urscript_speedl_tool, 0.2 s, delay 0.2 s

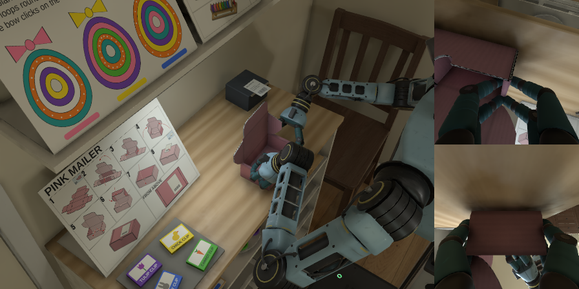R 197 1026 951, -47 57 -67, 82 1 -57, 107, tips 19 -63 132, 19 60 132, -19 61 133, -19 -65 131. L 118 1009 823, -37 82 44, -45 25 -86, 3, tips 17 10 128, 19 -9 130, -19 -11 128, -19 0 126. Base. Camera 1066, 0 73 68, 100 1 0

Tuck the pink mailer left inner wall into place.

speedl(in_tool([0.007, 0.000, 0.004, 0.00, 0.00, 0.00]), a=5) # right
rq_move(55) # right
set_thumb([0.000, 0.000, 0.000]) # right
set_index([0.000, -0.005, 0.000]) # right
set_middle([0.000, 0.000, 0.000]) # right
set_ring([0.000, 0.000, 0.000]) # right
speedl(in_tool([-0.021, -0.015, -0.029, -0.15, 0.06, 0.27]), a=5) # left
rq_move(255) # left
set_thumb([-0.005, 0.080, 0.043]) # left
set_index([0.000, -0.129, 0.092]) # left
set_middle([0.000, -0.126, 0.079]) # left
set_ring([0.000, 0.092, 0.070]) # left
set_base([0.000, -0.001, 0.00])
